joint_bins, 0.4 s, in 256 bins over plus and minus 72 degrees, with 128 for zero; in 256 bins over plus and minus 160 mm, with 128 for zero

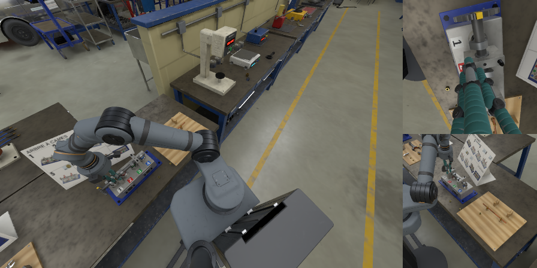R joints 6 -69 52 74 -17 63 -95, 421 395 146, 0 0 -100, 62 78 0, 19. Torso joints 835. Base. Camera 2 131 849, 49 -30 -81, -52 -85 0

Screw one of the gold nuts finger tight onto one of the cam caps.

125 131 127 131 129 126 57 0 128 128 128 128
